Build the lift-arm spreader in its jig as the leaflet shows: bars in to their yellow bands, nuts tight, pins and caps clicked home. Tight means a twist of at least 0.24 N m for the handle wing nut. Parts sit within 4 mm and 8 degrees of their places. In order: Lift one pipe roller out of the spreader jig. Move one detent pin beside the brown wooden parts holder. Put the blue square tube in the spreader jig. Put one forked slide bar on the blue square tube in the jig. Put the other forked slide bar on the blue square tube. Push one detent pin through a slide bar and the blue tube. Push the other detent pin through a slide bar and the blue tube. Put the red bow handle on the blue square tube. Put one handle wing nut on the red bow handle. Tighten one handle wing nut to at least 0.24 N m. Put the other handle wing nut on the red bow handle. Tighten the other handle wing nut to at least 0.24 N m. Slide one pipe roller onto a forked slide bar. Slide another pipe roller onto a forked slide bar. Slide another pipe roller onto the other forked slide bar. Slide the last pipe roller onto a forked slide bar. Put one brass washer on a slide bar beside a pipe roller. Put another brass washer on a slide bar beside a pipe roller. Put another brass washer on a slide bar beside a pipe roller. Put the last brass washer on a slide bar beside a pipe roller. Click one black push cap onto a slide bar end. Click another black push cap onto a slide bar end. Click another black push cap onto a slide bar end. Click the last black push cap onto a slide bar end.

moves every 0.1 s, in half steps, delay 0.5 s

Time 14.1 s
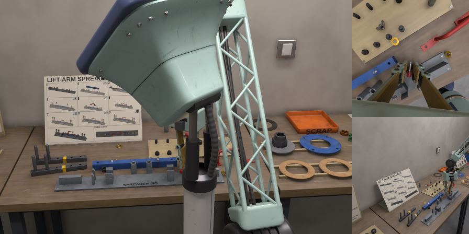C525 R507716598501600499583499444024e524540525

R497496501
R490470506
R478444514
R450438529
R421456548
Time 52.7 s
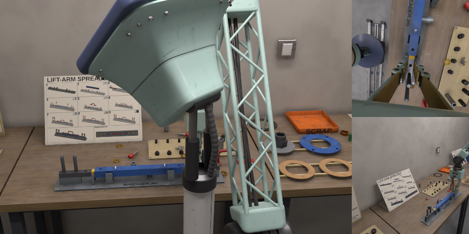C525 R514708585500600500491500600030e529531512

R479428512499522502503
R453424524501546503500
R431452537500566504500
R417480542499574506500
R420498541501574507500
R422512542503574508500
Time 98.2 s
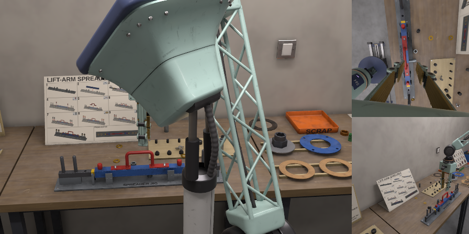C525 R470678587497600502519499598046e515527498

R565520572510578503500
R565522572513578502500
R564520569512576499500
R562518566512572497500
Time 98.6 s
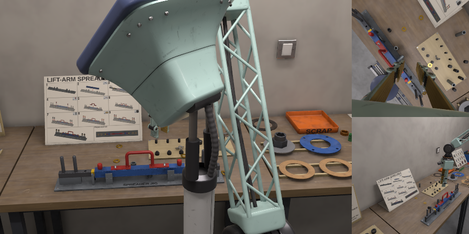C525 R483679602493600506568500573046e521529504

R561520567512570495500
R560518565512570495500
R560520565512570495500
R558518564511570492500
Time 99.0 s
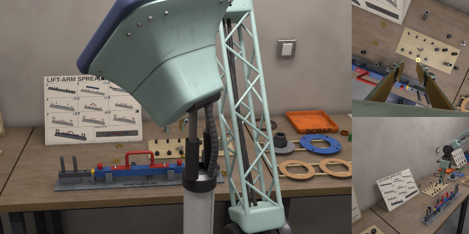C525 R497683617496599514597501526046e525532511

R560518565512572490500
R562522568510574489500
R564520569510576489500
R563522571508576488500
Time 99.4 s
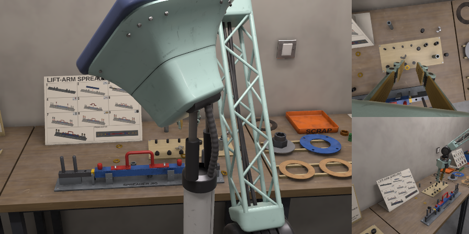C525 R510687630505598519597500474046e526536520

R566522570506576487500
R565522572504576487500
R562524568504574487500
R560526565503570486500
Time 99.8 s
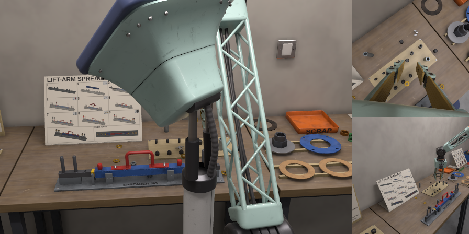C525 R522691644519597517570499429046e525544532

R556528558503566486500
R551534556502560487500
R547540550501552489500
R536552540500540491500
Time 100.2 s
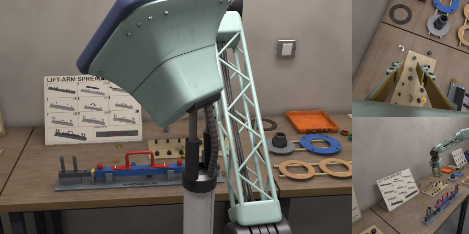C525 R536694658532595505522498402046e526560550

R525556526499528493500
R512536512500514496500
hold
hold
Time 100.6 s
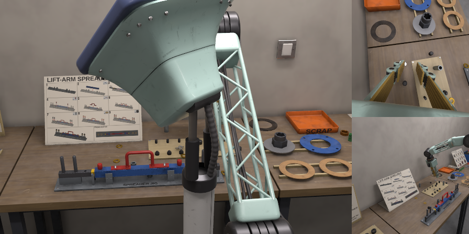C525 R548699670536592488473498404046e529583570

hold
hold
hold
hold
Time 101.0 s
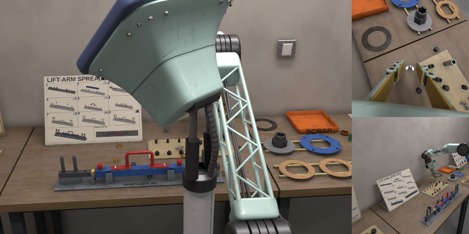C525 R554709676535591478451497413046e533601581

R499518497501498498500
R497534496
R497540496
R498530499
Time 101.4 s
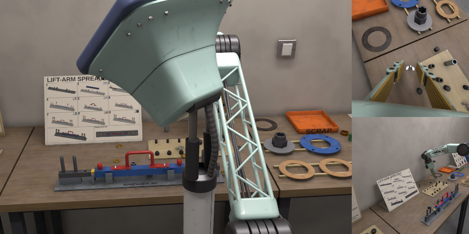C525 R554709676536591479452499412046e532601581

R500516500
R500506500
hold
hold
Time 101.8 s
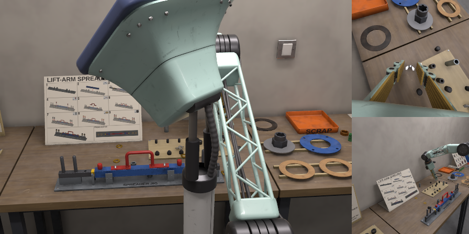C525 R553712676537591479453499412046e532601581

R500502500500498500460
R500502500500498500460
R500500500500500500460
R500500500500500500460
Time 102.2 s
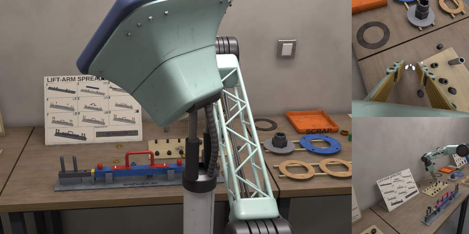C525 R553716676537590479453499412046e531603582

R500500500500500500490
R500500500500500500490
R498496499500500500490
R491468491501500503500
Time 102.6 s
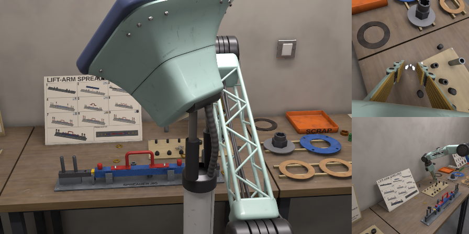C525 R553716676538590480453500412044e531602582

R480438481503498508500
R462428464507494517500
R448442452509492522500
R438454441512490526500
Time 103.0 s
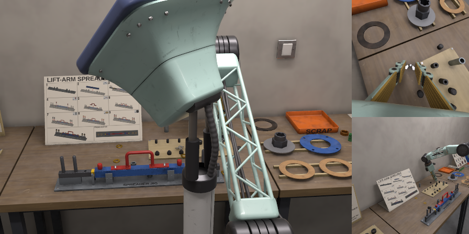C525 R553716676538590480453500412035e531602581

R428462434512490530500
R422468427511490537500
R415470423509488540500
R412470420508488542500
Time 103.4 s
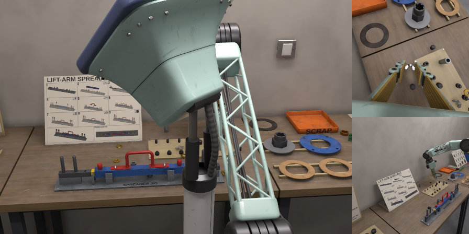C525 R548706671532593485456500410035e531590575

R410470416508486542500
R410472416508486544500
R410472416508486544500
R410472416505486545500
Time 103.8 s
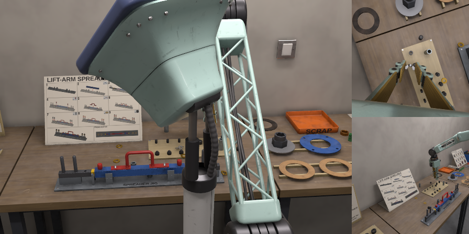C525 R532698657514599496464502407035e531566557

R410470416503486544500
R410470416503484544500
R410470416502484546500
R409472418502484546500
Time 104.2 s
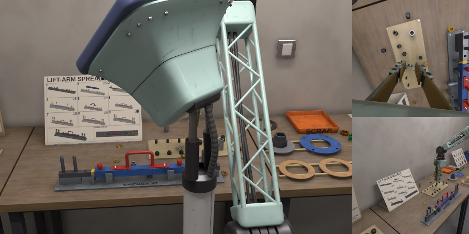C525 R513692639488599506473502404035e533547537

R409472418500484545500
R409470418499484544500
R409470418498482546500
R409472418498482546500
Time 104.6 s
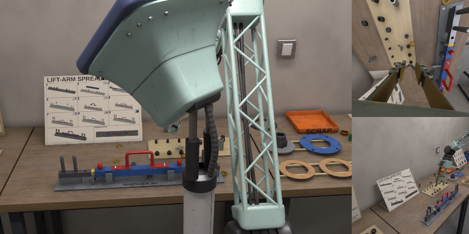C525 R493686622461592509483502402035e535537523

R409478418498482546500
R412488420497484543500
R420514427496486540500
R432542438496486536500
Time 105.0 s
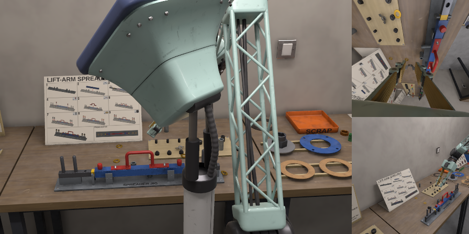C525 R474680604437577506492501400035e536533515

R453570459496490527500
R474582476496492518500
R489582490
R496568498
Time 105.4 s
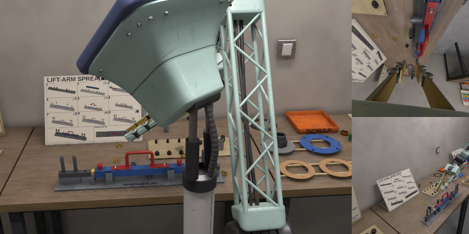C525 R455677587418557499502501400035e534534517

R500538500
hold
hold
R500500500
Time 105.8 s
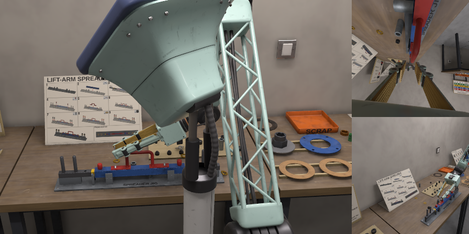C525 R446691579410543493508500400035e530545534

hold
hold
hold
hold
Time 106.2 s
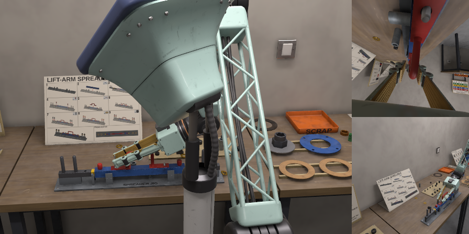C525 R446698579410542492508500400035e529553543

R500512500
R501522498501500498500
R498524499
R498516499
R500508500
hold
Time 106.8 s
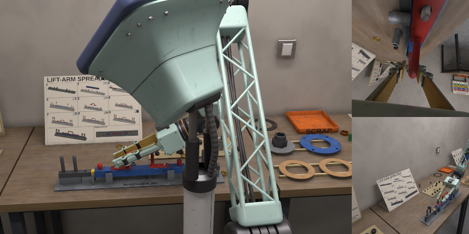C525 R446698579410543492508500400035e529552542

hold
R500500500500500500500
hold
hold
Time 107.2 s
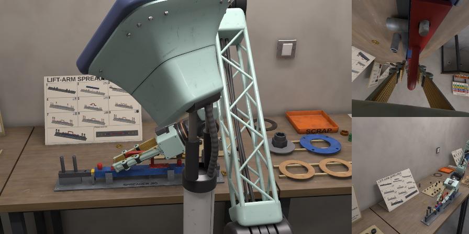C525 R446702579410543493508500400035e528555545

hold
R500500500500500500510
R500500500500500500509
hold
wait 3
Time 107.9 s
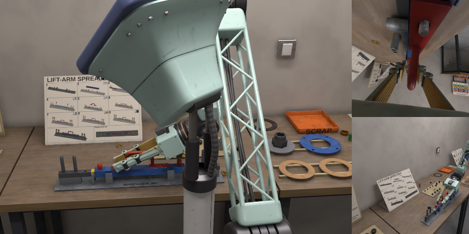C525 R446702579410543493508500400035e528555545

R500470500
R501434498
R502402496501500498500
R500396500500496496500
R495414497503478486500
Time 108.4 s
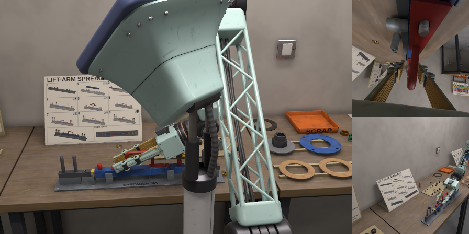C525 R446702579410543493508500400044e528555545

R492442498505460476500
R491468500509448467500
R494484499513444464500
R494492499518442462500
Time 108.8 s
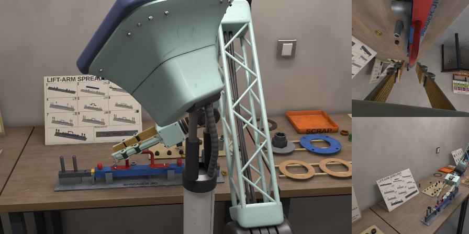C525 R446688578410544493508500400044e530546535

R494496499523438462500
R492498498528438465500
R491504500531438468500
R492504498536436471500
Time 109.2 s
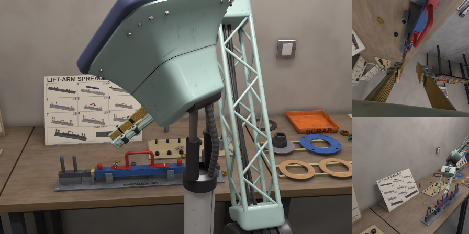C525 R445676578426561472536501407044e526538523

R493504501539436475500
R491506500543438481500
R493510501545438484500
R492516498546438489500
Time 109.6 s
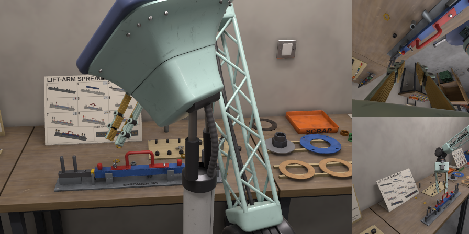C525 R444675578460582459572501431044e514539521

R491526500546440493500
R493542501535456497500
R496554498521476499500
R499544502
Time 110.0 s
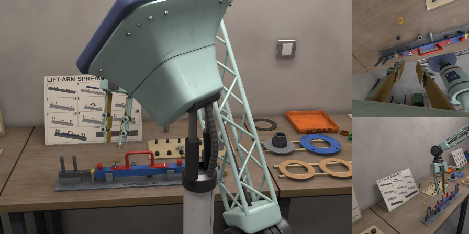C525 R442676578490596473595502470044e503537513

R501518498
R501500498
hold
hold
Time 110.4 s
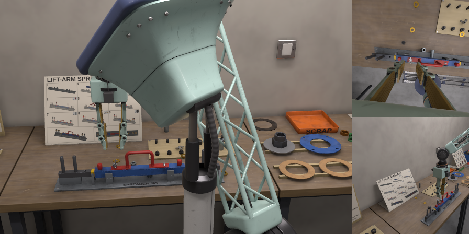C525 R441682578500600498600500506044e499532501

hold
hold
hold
hold
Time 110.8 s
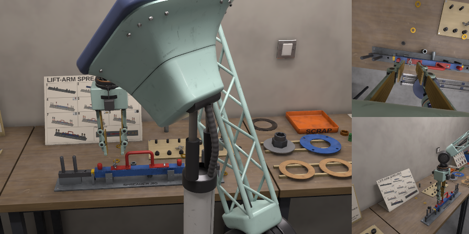C525 R441686578500600500600500508044e498533501

R500500500500500500472
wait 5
R499512502
R499536502
R499552502501498498500
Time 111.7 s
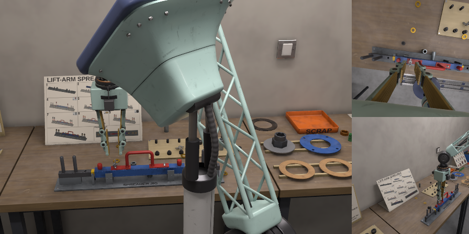C525 R441686578500600500600500508025e498533501

R500552500
R500536500
R499518502502500501500
R500504500
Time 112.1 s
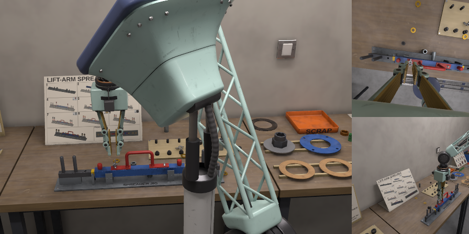C525 R441688578500600500600500508016e497533501

hold
hold
R500500500500528500492
R500500500500556500500
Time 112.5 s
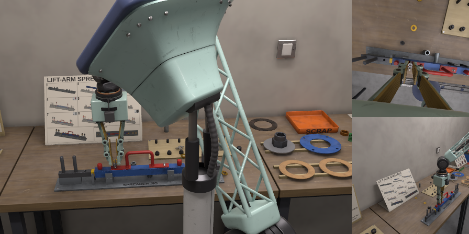C525 R441697578501600500600499509016e494536505

R500500500500574500500
R500500500500580500500
R500500500500582500500
R500500500500584500500
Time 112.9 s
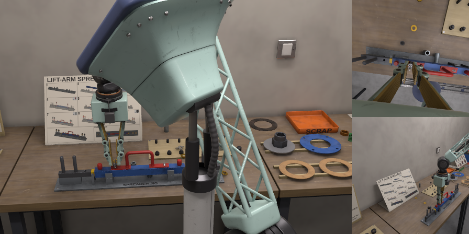C525 R441697578500600500600500507016e494536505

R500500500500584500500
R500500500500582500500
R499500502502582501500
R499500502502582501500
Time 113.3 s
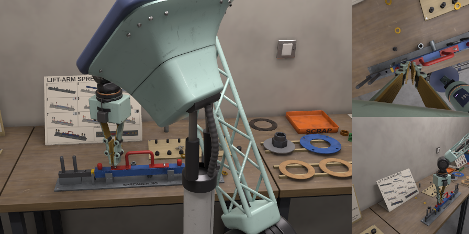C525 R441697578501600500589499454006e494536506

R500498500500582500500
R500500500500582500500
R499500502500582500500
R499500502500584500500
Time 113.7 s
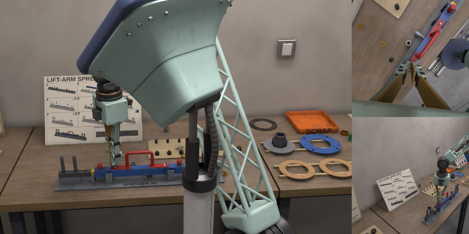C525 R441697578501600500547499412006e494537506

R499500502500584500500
R500500500500572500500
R500500500502542501500
hold
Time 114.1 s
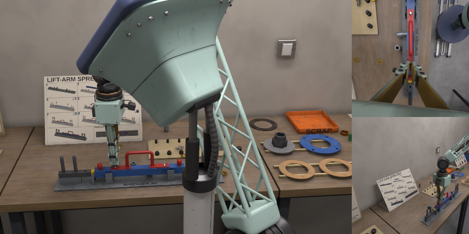C525 R441697578501600500488500401006e494536506

hold
hold
R500486500500500500521
R500474500498494499500
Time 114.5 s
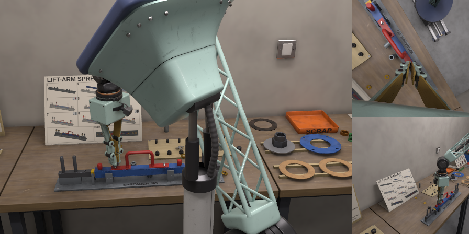C525 R441697578500600499437500422006e494537506

R500476500500464496500
R497492501500432491500
R496502500497414488500
R497502501495412487500
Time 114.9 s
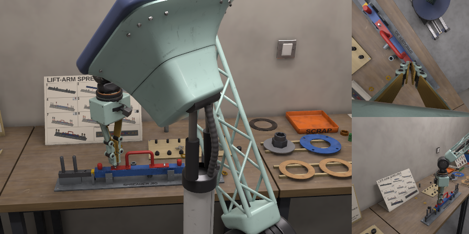C525 R441697578500600500436500423006e494536505

R498502499495412488500
R498500499494414490500
R500500500493416492500
R500500500491416496500
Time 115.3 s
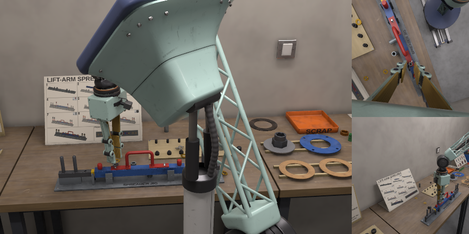C525 R441693578504600500464502407027e494536504

R500500500490418497500
R500500500489418499500
R498500499491418500500
R500500500491418500500
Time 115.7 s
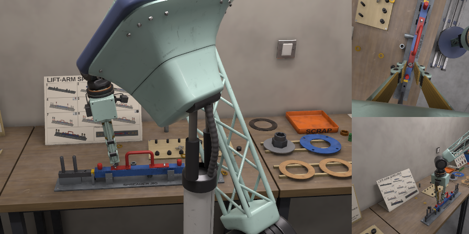C525 R440694578511599501528498404027e490537505

R500500500489418499500
R499500502489418499500
R500500500489418499500
R500500500492418498500
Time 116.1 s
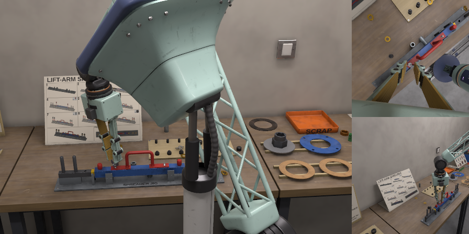C525 R440694578512599501578491438027e489538505

R500500500492418498500
R500500500489418499500
R500500500489418499500
R500500500489418499500
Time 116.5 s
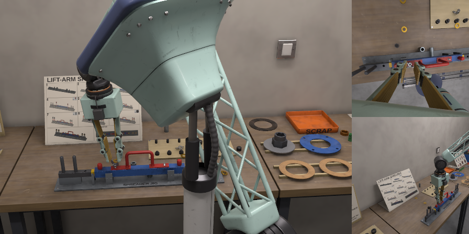C525 R440694578512599501599488494027e489538505

R501498498491418500500
R500500500491418500500
R500500500490418497500
R500500500490418497500
